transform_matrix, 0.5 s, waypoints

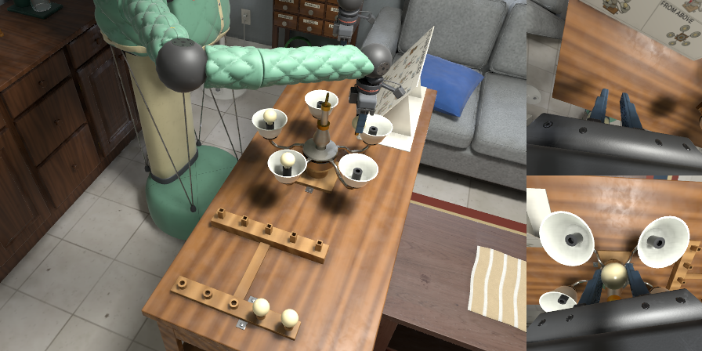R 831 -185 246, -2 -2 -100, 41 -91 1, 41. L 592 236 192, 0 0 -100, 34 -94 0, 23. Camera 1131 -1228 1101, -36 60 -72, 85 52 1
right matrix: 0.911 0.413 -0.018 0.831 0.412 -0.911 -0.024 -0.185 -0.027 0.014 -1.000 0.246; gripper: 0.041
left matrix: 0.940 0.340 0.001 0.592 0.340 -0.940 -0.003 0.236 0.000 0.003 -1.000 0.192; gripper: 0.023

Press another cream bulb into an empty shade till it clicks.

right matrix: 0.905 0.425 -0.014 0.849 0.424 -0.905 -0.024 -0.086 -0.023 0.015 -1.000 0.227; gripper: 0.031
left matrix: 0.941 0.340 0.001 0.592 0.340 -0.940 -0.004 0.237 -0.001 0.004 -1.000 0.192
